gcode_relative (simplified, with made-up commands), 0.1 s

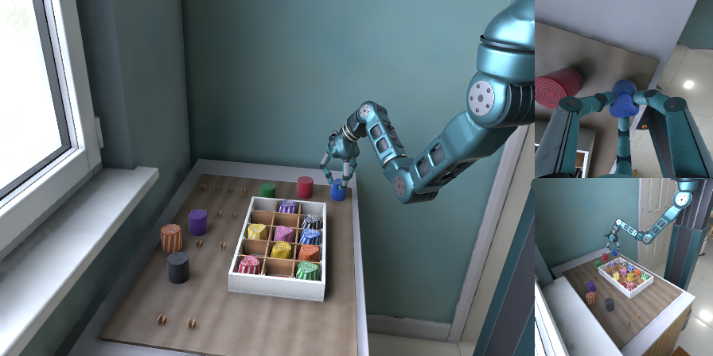R 331 -421 66, 0 0 -100, -97 24 0, 34, tips 0 -25 152, 22 12 151, -23 13 151. Base. Camera 396 817 707, 11 -88 -46, -99 -14 3

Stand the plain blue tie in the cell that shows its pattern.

G91 G1 X0.0 Y-0.1 Z2.9 A0.0 B0.0 C0.0 S29.3
